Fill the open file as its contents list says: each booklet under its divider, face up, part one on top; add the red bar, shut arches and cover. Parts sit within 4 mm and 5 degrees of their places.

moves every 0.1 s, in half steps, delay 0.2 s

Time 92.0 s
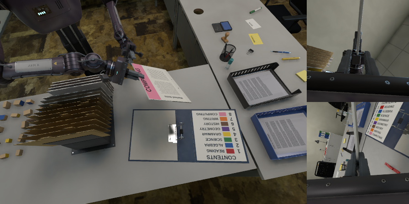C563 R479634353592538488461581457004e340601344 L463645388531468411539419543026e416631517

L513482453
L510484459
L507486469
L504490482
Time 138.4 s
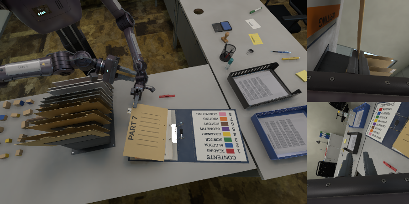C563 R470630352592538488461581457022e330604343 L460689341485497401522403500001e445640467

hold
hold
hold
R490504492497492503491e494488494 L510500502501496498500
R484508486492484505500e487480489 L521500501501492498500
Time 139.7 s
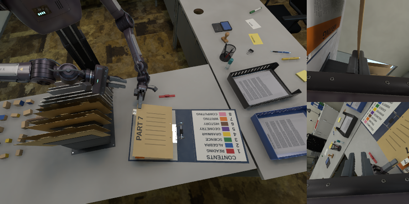C563 R456631343585551512470566431013e321590337 L466692341493498400522402500001e444641466

R437488492486470516500e486448491 L499522502
R432490493485470518500 L499522502
R429492496484472520500 L497514501
R426494499484472520500 L497502501500498500500
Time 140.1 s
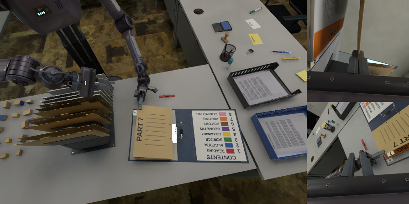C563 R443629340574563524480554419013e316580335 L466697341493498400522402500001e444641461

R423500502482472519500
R420504503483474517500
R418510502482474519500
R416518504481474519500e480466503
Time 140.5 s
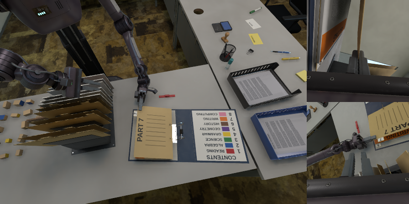C563 R427628340558576529491541409013e311572335 L466698341493498400522402500001e443641461

R416522504481474519500
R415528506481474519500
R414536507481476519500
R421542508481478517500
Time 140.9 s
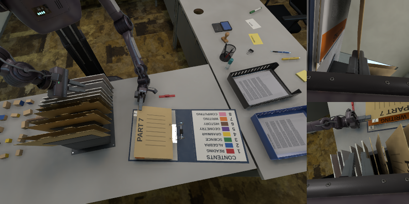C563 R409633340542587527505528404013e305566336 L466698341493498400522402500001e443641460

R442542509485484512500
R465536509491492507500
R485520505496496505500
R497506503
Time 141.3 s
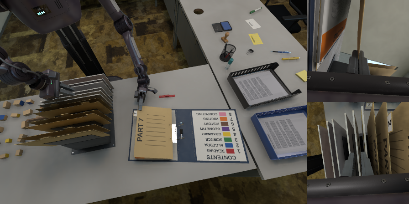C563 R393642341529594521517516403013e300567337 L466698341493498400522402500001e443641460

hold
hold
hold
hold
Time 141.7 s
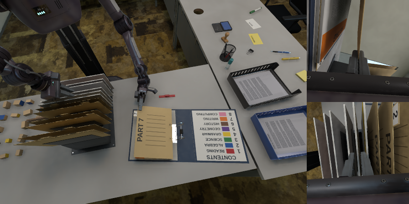C563 R393643341528594520517516403013e301567337 L466698341493498400522402500001e443641460

L501496503
R501498504
hold
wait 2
R498514506 L501498503500500500540
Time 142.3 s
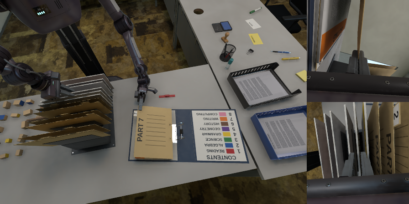C563 R393643342528594520517516403013e301567337 L466698341493498400522402500001e443641460

R499530508 L501498503500500500540
R499538508 L499498502499500497540
R499538508 L499498502499500497540
R497536508 L499496502500498500540
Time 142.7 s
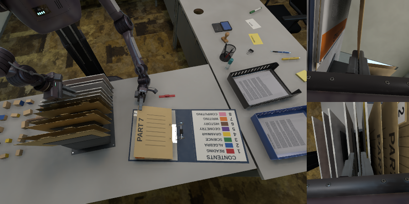C563 R393650343528594520517516403013e301569336 L466698341493499400521402500003e444640460

R497532508e505510498 L499496502500498500540
R498518506e507502498 L499498502498500499540
R499504504 L499498504498500499540
L497496501500500500540
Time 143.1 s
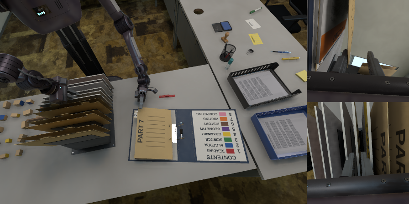C563 R393656344528594520517516403013e302571336 L466698341493498400521402500048e444641461

R497500501500500500487 L497498501500500500534
R499498502
hold
hold
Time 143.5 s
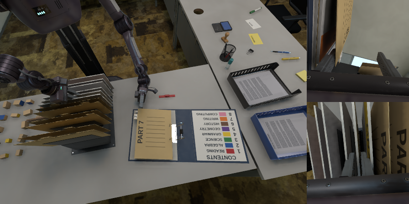C563 R393656344528594520517516403004e302571336 L466698341493498400521402500089e443641460

hold
hold
R499494502 L497498503500502500500
R500474500 L483498511500508500500
R501446496501502498500 L469498521500514500500
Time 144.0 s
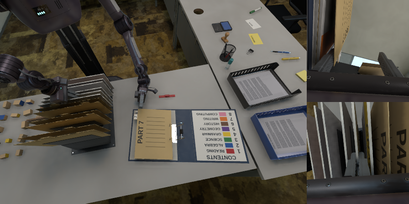C563 R393655343528594520517516403004e302571336 L466698341492498400521402500089e444641460

R506418496500502494500 L458498527500518500500
R511400493502500490500 L457494531499518502500
R522390491503502486500e494462506 L471482545499512502500
R533390491504504484500 L487468559497504501460
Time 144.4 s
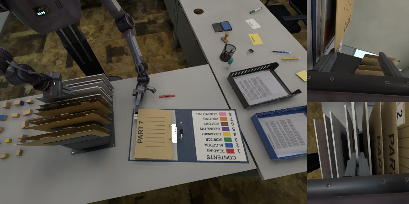C563 R395637342533592521517516403004e299566337 L457697347480498402522402497089e446640465

R543394494502502482500 L499448568492494505460
R551398499501502479500 L506430566488484510460
R559402502500502481500 L509420563484478514500e451500589
R564406504499502485500 L510414561482476515460
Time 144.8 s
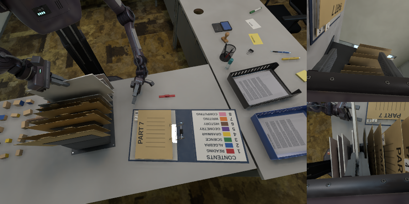C563 R404617340544587522517516403004e299560338 L457687359485493401526403503082e444639485

R571412504497504486500 L512412562482474515460
R576418506496504488500 L512414562482474515473
R582424508497506490500e567462503 L511414564482474515500
R588430508497510490500e572462507 L511414564482474515500
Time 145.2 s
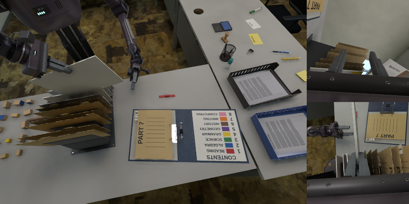C563 R419598341553582520516513402004e309554337 L459669372504481402534408520049e431637502

R596444505500514489500e574476507 L512418562482474515500
R600460500505518487500e574492507 L511426557484476514500
R598480493512524483500e564510504 L510440544488480510500
R590502486515528482500 L506458530489486507500
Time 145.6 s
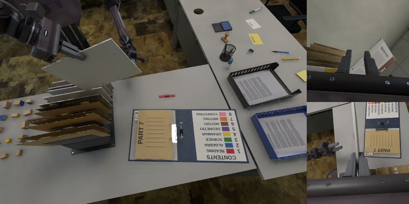C563 R441585342561578514507512401004e325548339 L462651385525471408538415537026e416633514

R579520482517528483500 L501478515
R568530482519528481500 L498492506497498501500
R557538484521528482500
R549542488521528482500
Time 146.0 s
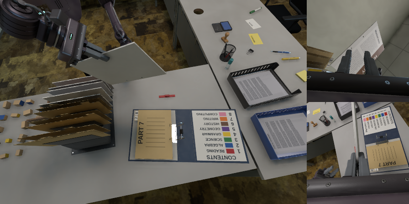C563 R461590339574566509487527405004e335556339 L463646389532468411538418543026e410631516

R543546492523528483500
R539550493523526483500
R534554495523526485500e511558500
R532558499524526485500e509556503
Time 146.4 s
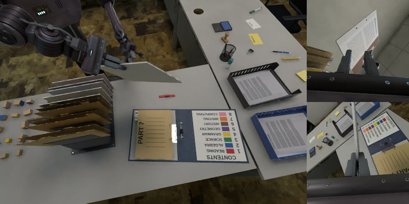C563 R472600336583555503473545415004e339568338 L463646390532468411538418543026e410631516

R528558506525526484500
R524560509524524485500
R520562516524524485500
R516564521527524484500
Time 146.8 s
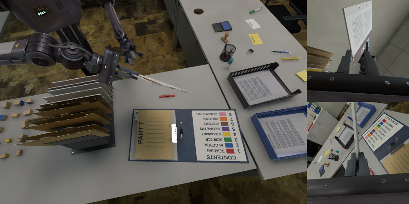C563 R478612337588547497464561429004e341582339 L463646389532468411538418543026e410631516

R511566529526522486500
R508564531526520488500e506556519
R504552529520514490500
R500536523513510492500 L497498501
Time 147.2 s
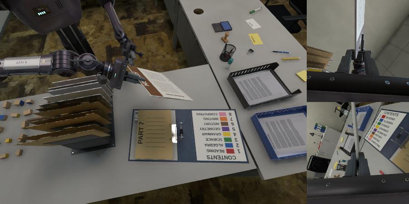C563 R481627343591540489460577450004e342596343 L463646389532468411538418543026e410631516

R497516514508506495500
hold
hold
hold
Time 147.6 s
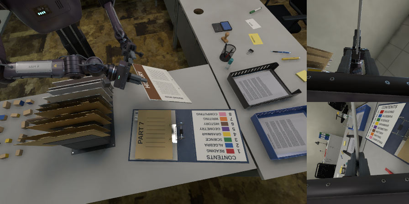C563 R482632346592538488461581457004e342601345 L463646390532468411538418543026e410631516

hold
hold
R496496501 L496498501
R494496500
L496500501
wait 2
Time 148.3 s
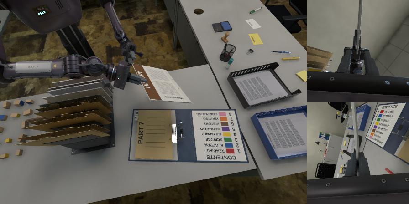C563 R482632345592538488461581457004e342601345 L463646389532468411538418543026e410631516

hold
L504492484
L508484467
L512480455
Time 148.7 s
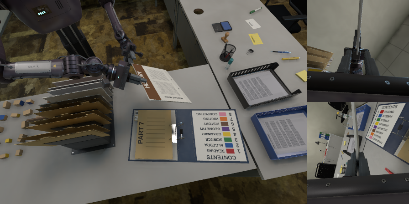C563 R482632346592538488461581457004e342601345 L463646388532468411538418543026e411632515

L513482453
L510484459
L508486467
L504490482
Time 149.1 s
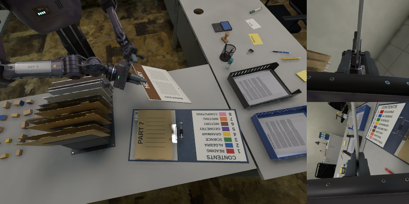C563 R482632345592538488461581457004e342601345 L467642377532468411539419543026e414637508

hold
hold
L497498503500500500474
L497498501
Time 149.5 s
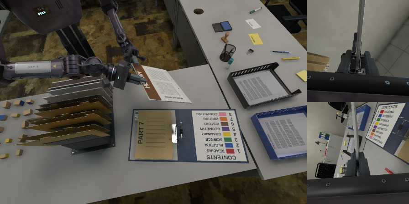C563 R482632345592538488461581457004e342601345 L467641376532468411539418543026e415638506

hold
hold
hold
hold
hold
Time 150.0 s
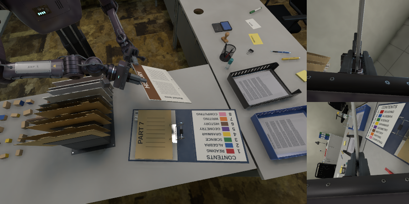C563 R482632345592538488461581457004e342601345 L467641376532468411539419543004e415638506

hold
R497498501500500500518
hold
hold
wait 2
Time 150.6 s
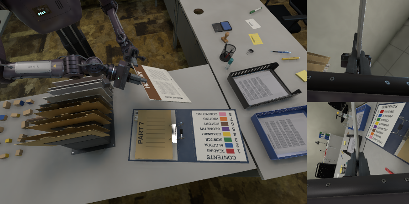C563 R482632345592538488461581457014e342601345 L467641376532469411539419543004e415638506

hold
R494498500
R485494499 L502500501
R475486498 L509504503
R465480496 L515506505
